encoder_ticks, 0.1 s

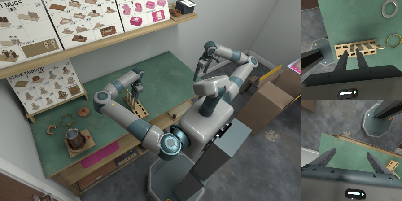R joints 51 89 -24 136 -71 108 -130, 336 -449 296, 0 0 -100, 0 100 0, 128. L joints 95 16 -97 98 91 -89 -20, 584 26 166, 2 10 -100, 98 -20 0, 33. Torso joints 754. Base. Camera -87 575 1226, 42 -46 -78, -69 -72 6
2625,3061,1773,3595,1243,3282,565,128,3127,2234,943,3161,3089,1037,1819,33,754,0,0,2048

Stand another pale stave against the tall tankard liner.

2625,3061,1773,3595,1243,3282,565,128,3124,2234,941,3161,3086,1039,1818,33,754,0,0,2048
